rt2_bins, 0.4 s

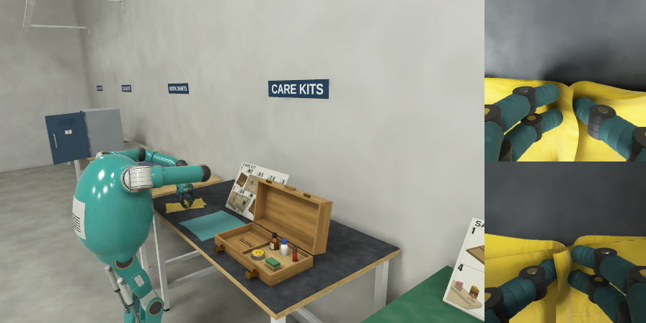R 418 37 19, 0 4 -100, -95 33 2, 7, tips 0 -13 146, 12 13 147, -12 9 147. L 451 128 18, -3 -4 -100, 94 -34 -2, 10, tips 0 16 146, 12 -13 147, -12 -9 147. Base. Camera -607 -1668 775, 64 73 -24, 74 -67 -4

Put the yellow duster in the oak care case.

0 128 128 129 128 128 128 255 128 127 127 128 124 128 128 125 127 128 128 129 128 128 128 255 128 126 128 128 132 128 128 133 128 128 128 128
